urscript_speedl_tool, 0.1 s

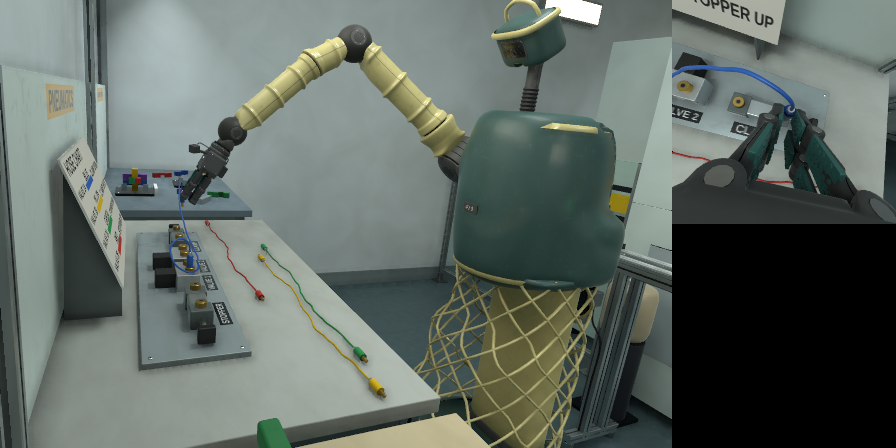R -413 288 1365, -47 85 -21, -40 0 92, 13. Camera 448, 2 24 97, 100 -10 0

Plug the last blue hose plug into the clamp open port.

speedl(in_tool([-0.003, 0.000, 0.069, 0.00, 0.00, 0.00]), a=5)
rq_move(255)
